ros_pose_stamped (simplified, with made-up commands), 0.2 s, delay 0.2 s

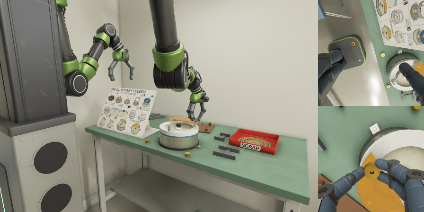R 633 -80 137, -5 3 -100, -90 42 6, 15, tips 0 -17 145, 12 15 146, -12 16 147. L 447 274 353, 0 0 -100, 93 -37 0, 88, tips 0 53 145, 12 -52 147, -12 -52 147. Base. Camera -271 -496 409, 79 58 -20, 59 -81 -1
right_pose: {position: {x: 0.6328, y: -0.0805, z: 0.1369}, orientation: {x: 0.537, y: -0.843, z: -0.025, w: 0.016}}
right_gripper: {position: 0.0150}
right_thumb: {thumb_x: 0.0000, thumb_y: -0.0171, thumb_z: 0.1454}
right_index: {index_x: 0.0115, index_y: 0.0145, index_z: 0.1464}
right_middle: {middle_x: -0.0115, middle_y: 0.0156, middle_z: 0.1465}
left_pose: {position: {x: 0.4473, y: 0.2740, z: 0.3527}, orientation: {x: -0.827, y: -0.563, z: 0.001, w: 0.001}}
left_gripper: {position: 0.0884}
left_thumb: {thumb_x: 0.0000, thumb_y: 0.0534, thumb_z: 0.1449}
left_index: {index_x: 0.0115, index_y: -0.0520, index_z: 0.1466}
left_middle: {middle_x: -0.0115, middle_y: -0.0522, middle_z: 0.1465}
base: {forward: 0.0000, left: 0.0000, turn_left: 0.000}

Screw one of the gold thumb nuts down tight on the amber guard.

right_pose: {position: {x: 0.6314, y: -0.0811, z: 0.1367}, orientation: {x: 0.059, y: -0.998, z: -0.028, w: 0.004}}
right_gripper: {position: 0.0000}
right_thumb: {thumb_x: 0.0000, thumb_y: -0.0043, thumb_z: 0.1406}
right_index: {index_x: 0.0115, index_y: 0.0071, index_z: 0.1438}
right_middle: {middle_x: -0.0115, middle_y: 0.0098, middle_z: 0.1440}
left_pose: {position: {x: 0.4473, y: 0.2741, z: 0.3527}, orientation: {x: -0.827, y: -0.563, z: 0.000, w: 0.001}}
left_gripper: {position: 0.0891}
left_thumb: {thumb_x: 0.0000, thumb_y: 0.0537, thumb_z: 0.1449}
left_index: {index_x: 0.0115, index_y: -0.0532, index_z: 0.1466}
left_middle: {middle_x: -0.0115, middle_y: -0.0534, middle_z: 0.1465}
base: {forward: -0.0001, left: 0.0000, turn_left: 0.000}
